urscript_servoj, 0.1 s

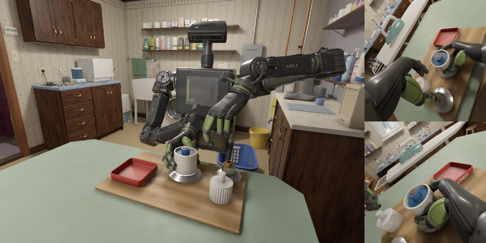R joints 32 4 -61 110 -30 -84 131, 508 75 53, 68 61 -41, 67 -74 0, 63, tips 16 9 124, 24 85 125, 7 87 125, -10 43 56, -22 42 51. L joints 124 53 -116 112 96 -50 21, 480 168 142, -1 1 -100, -80 60 1, 52, tips 15 -14 124, 23 -80 126, 7 -81 126, -10 -40 66, -21 -39 60. Torso joints 316. Base. Camera 1017 256 355, -89 -34 -29, -36 93 2
servoj([0.5669, 0.0661, -1.0578, 1.9171, -0.5216, -1.4694, 2.2907]) # right
rq_move(89) # right
set_thumb([0.016, 0.009, 0.124]) # right
set_index([0.024, 0.085, 0.125]) # right
set_middle([0.007, 0.087, 0.125]) # right
set_ring([-0.010, 0.043, 0.056]) # right
set_little([-0.022, 0.042, 0.051]) # right
servoj([2.1586, 0.9244, -2.0264, 1.9483, 1.6765, -0.8745, 0.3743]) # left
rq_move(117) # left
set_thumb([0.015, -0.014, 0.124]) # left
set_index([0.023, -0.080, 0.126]) # left
set_middle([0.007, -0.081, 0.126]) # left
set_ring([-0.010, -0.040, 0.066]) # left
set_little([-0.021, -0.039, 0.060]) # left
set_torso([0.316])
set_base([0.000, 0.000, 0.0000])

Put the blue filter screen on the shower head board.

servoj([0.5662, 0.0646, -1.0576, 1.9141, -0.5224, -1.4694, 2.2934]) # right
rq_move(128) # right
set_thumb([0.022, 0.066, 0.103]) # right
set_index([0.021, 0.053, 0.118]) # right
set_middle([0.006, 0.056, 0.117]) # right
set_ring([-0.011, 0.042, 0.056]) # right
set_little([-0.021, 0.041, 0.051]) # right
servoj([2.0470, 0.8471, -1.9305, 1.8182, 1.8834, -0.8699, -0.0228]) # left
set_thumb([0.015, -0.013, 0.125]) # left
set_base([0.000, 0.000, 0.0001])
